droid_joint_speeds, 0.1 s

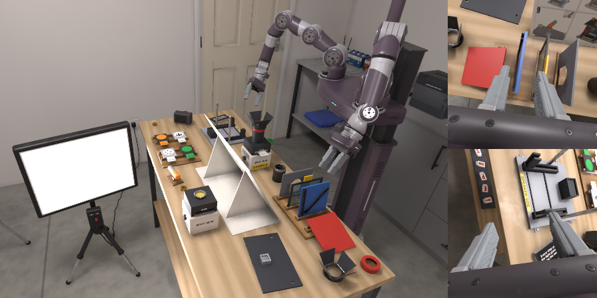R joints 38 58 1 107 -110 -49 145, 445 -291 139, 36 61 -70, 80 18 57, 73. L joints 55 -17 80 88 100 18 42, 335 464 206, 53 24 -81, 26 -96 -11, 36. Torso joints 814. Base. Camera 825 1283 810, -13 -84 -53, -99 12 4

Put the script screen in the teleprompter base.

[-0.05, 0.07, -0.07, -0.13, -0.07, 0.06, 0.52, 0.22, -0.01, -0.04, 0.03, 0.02, 0.02, -0.01, -0.01, 0.62, -0.002, 0.000, 0.000, 0.00]
